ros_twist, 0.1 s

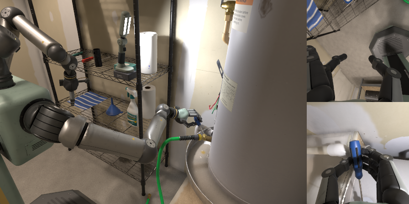R 772 -486 686, 64 -65 -41, 27 -30 91, 19, tips 0 -20 144, 23 14 145, 0 16 146, -23 15 146. L 369 107 840, 5 30 -95, -53 -80 -28, 55, tips 0 37 145, 23 -101 131, 0 -35 146, -23 -101 131. Camera -196 -815 1355, 73 49 -48, 55 -83 0

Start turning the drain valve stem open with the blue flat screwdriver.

right_twist: {linear: {x: 0.002, y: -0.014, z: 0.000}, angular: {x: 0.57, y: 0.39, z: -0.15}}
right_gripper: {position: 0.003}
right_thumb: {thumb_x: 0.000, thumb_y: 0.000, thumb_z: 0.000}
right_index: {index_x: 0.000, index_y: 0.000, index_z: 0.000}
right_middle: {middle_x: 0.000, middle_y: 0.000, middle_z: 0.000}
right_ring: {ring_x: 0.000, ring_y: 0.000, ring_z: 0.000}
left_twist: {linear: {x: 0.000, y: 0.000, z: 0.000}, angular: {x: 0.00, y: 0.00, z: 0.00}}
left_gripper: {position: 0.055}
left_thumb: {thumb_x: 0.000, thumb_y: 0.000, thumb_z: 0.000}
left_index: {index_x: 0.000, index_y: 0.000, index_z: 0.000}
left_middle: {middle_x: 0.000, middle_y: 0.000, middle_z: 0.000}
left_ring: {ring_x: 0.000, ring_y: 0.000, ring_z: 0.000}
